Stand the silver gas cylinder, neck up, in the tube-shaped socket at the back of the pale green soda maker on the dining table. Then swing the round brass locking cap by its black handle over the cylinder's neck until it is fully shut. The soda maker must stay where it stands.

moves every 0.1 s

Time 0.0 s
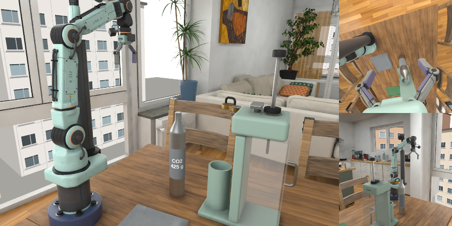C515 R462515482500600500548500588092e429493430

hold
R510507500503498498500
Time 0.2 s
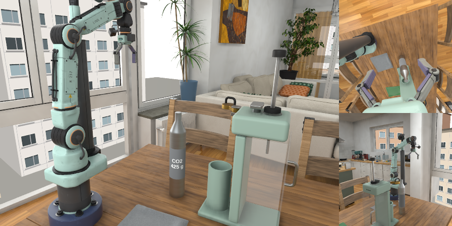C515 R462515482500600500548500588092e429493430

R526517501507494496500
R542528500510490492500
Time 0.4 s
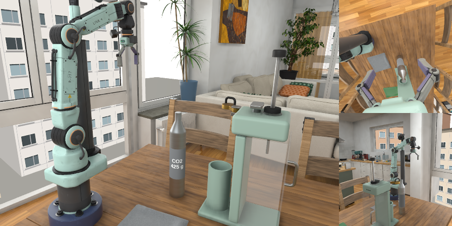C515 R466517482502600504545495589092e429493429

R550535498511488488500
R550537496510487485500
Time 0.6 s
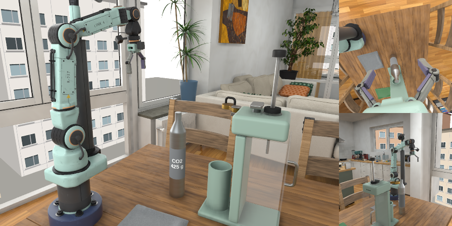C515 R474523482508599510538487591092e428493428

R547537493508487483500
R543534489505487481500
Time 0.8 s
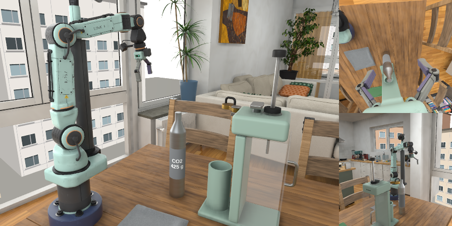C515 R482529481516597516530480593092e427492426

R539532484502488479500
R534529480498489478500
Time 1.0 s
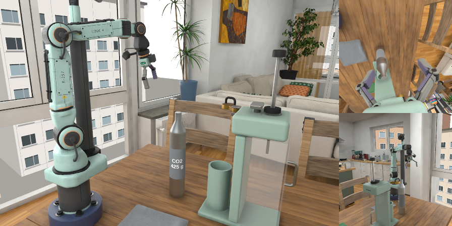C515 R488534479526595518522476595092e425492425

R530527477495490478500e487501490
R526524475493491479500
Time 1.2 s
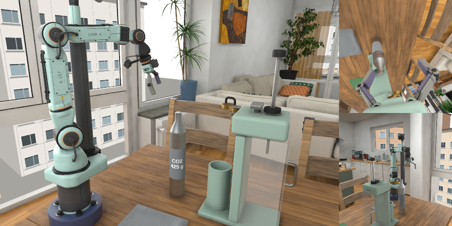C515 R492538475536592517514476596092e422493424

R524522473491491480500
R521519470489491481500
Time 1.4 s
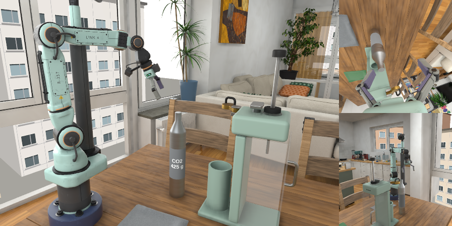C515 R496542471545588515506480598092e421493422

R519517468487492481500
R517515467486492482500
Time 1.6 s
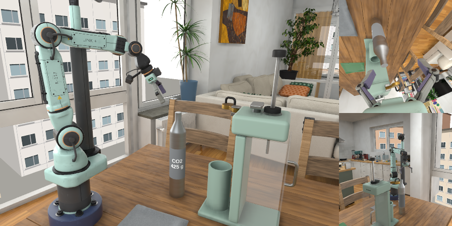C515 R499544466553584511500487599092e419493421

R516513466485493483500
R512510472488494487500
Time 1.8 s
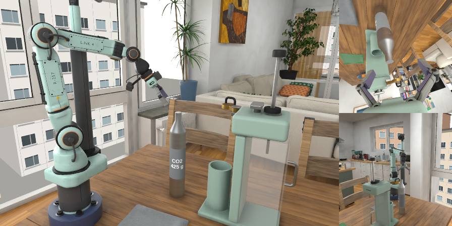C515 R502547460560580507495495600092e417493421

R507506482492496492500
hold
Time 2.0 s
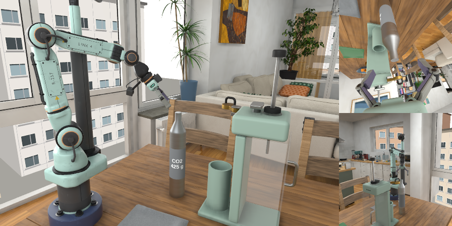C515 R503548457564577505493500600092e416493420

hold
hold
R502501500
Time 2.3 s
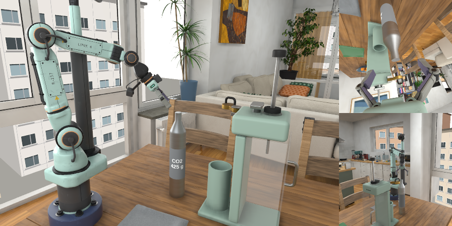C515 R503548457564577505493500600092e416493420

R508510500
R516519500500500500477
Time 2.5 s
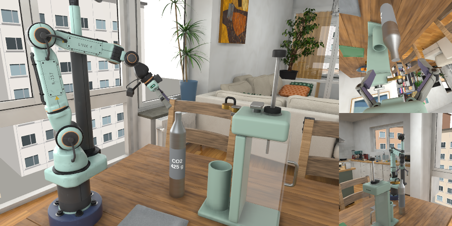C515 R503548457564577505493500600092e416493420

R521526500
R521526501500500500460
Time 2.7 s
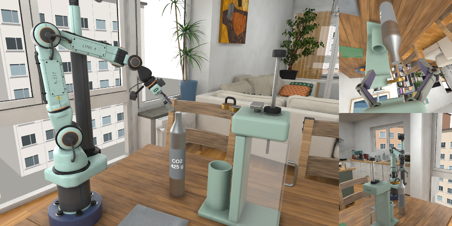C515 R507552457564577504493500600091e419493422

R516520501500500500460
R510513501500500500468
